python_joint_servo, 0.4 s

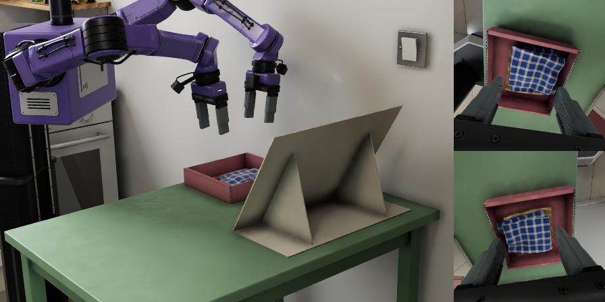R joints 112 28 69 103 -51 -82 41, 482 -41 188, 7 10 -99, -79 61 0, 73. L joints 124 7 33 71 -3 -77 -78, 579 89 187, -9 -12 -99, 79 -61 0, 74. Torso joints 760. Base. Camera 968 -1889 685, -23 93 -28, 97 23 -3
right.servo_j([1.957, 0.485, 1.203, 1.795, -0.897, -1.435, 0.724])
right.gripper.move(0.073)
left.servo_j([2.165, 0.122, 0.585, 1.235, -0.059, -1.345, -1.362])
left.gripper.move(0.074)
torso.move(0.760)
base.move(0.000, 0.000, 0.000)

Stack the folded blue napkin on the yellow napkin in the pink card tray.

right.servo_j([2.060, 0.647, 1.214, 2.060, -0.846, -1.495, 0.765])
right.gripper.move(0.076)
left.servo_j([2.354, 0.204, 0.527, 1.488, -0.101, -1.266, -1.288])
left.gripper.move(0.076)
